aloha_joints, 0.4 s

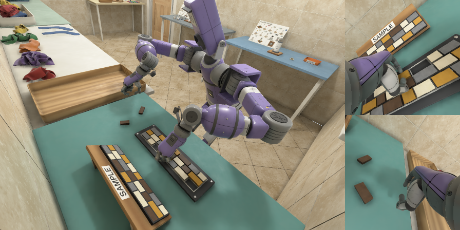R joints 132 51 -91 127 -121 90 -91, 510 -159 53, 0 0 -100, 97 -24 0, 15, tips 17 26 106, 17 68 107, 7 44 74, -10 40 66. L joints 130 67 -94 113 67 -72 58, 543 280 21, -10 -2 -99, -99 -14 10, 9, tips 18 -30 107, 18 -62 108, 7 -45 63, -11 -43 56. Torso joints 297. Base. Camera 805 610 605, -47 -60 -64, -83 55 10
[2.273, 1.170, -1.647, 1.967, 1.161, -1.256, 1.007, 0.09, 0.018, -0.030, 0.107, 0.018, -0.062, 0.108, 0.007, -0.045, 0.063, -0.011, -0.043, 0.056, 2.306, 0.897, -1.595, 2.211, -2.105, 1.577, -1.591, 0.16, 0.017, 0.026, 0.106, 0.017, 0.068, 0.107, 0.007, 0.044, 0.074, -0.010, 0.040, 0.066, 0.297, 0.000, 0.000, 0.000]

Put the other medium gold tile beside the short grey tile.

[2.265, 1.158, -1.654, 1.957, 1.153, -1.246, 1.014, 0.00, 0.017, -0.035, 0.104, 0.019, -0.057, 0.105, 0.007, -0.045, 0.063, -0.010, -0.043, 0.056, 2.340, 0.585, -1.654, 2.119, -2.027, 1.804, -1.135, 0.16, 0.017, 0.026, 0.106, 0.017, 0.068, 0.107, 0.007, 0.044, 0.074, -0.010, 0.040, 0.065, 0.299, 0.000, 0.000, 0.000]
